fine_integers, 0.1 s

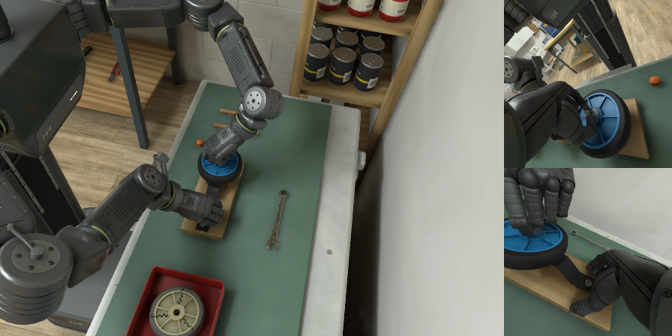R 454 -53 47, 1 37 -93, 100 -1 1, 65, tips 13 1 105, 18 78 105, 4 78 105, -10 78 102, -23 80 90. L 466 54 98, 1 0 -100, 85 53 0, 3, tips 15 -28 90, 15 -49 92, 6 -38 53, -8 -35 47, -18 -35 43. Base. Camera 636 -547 886, -9 60 -79, 98 21 5
45447,-5278,4713,-20256,-20106,-3926,6459,1271,71,10454,1774,7766,10542,362,7814,10529,-1050,7841,10204,-2325,7980,8991,46635,5439,9796,15144,27446,-6,291,1517,-2778,8982,1512,-4888,9211,572,-3770,5276,-823,-3526,4734,-1816,-3469,4316,0,0,0

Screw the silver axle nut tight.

45393,-5343,4102,-20224,-19878,-3726,6491,1283,60,10452,1770,7781,10539,277,7853,10530,-1490,7767,10364,-2323,7979,8998,46681,5456,9727,15043,27532,-12,0,1568,-3726,8533,1764,-3696,8502,572,-3721,5345,-829,-3539,4705,-1787,-3478,4327,0,-9,-3
